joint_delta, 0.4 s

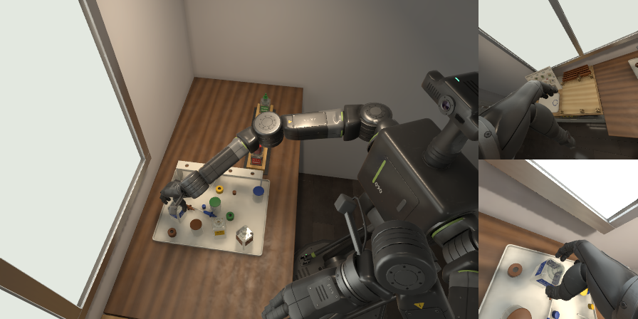R joints 80 24 -97 46 53 -65 81, 678 -308 99, 0 0 -100, 70 -71 0, 64, tips 15 8 124, 24 87 125, 6 86 125, -10 40 66, -22 39 60. L joints 110 39 -55 87 74 -113 40, 480 236 560, 0 0 -100, -100 0 0, 96, tips 15 12 123, 21 -106 124, 4 -106 125, -13 -107 122, -28 -104 102. Torso joints 351. Base. Camera 618 339 1154, -17 -59 -79, -96 28 0

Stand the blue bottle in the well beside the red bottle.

R487486483473506526505486t500507500i500493500m500492500r500500499l500500499 L497502500503500501501500 T502 B500500500
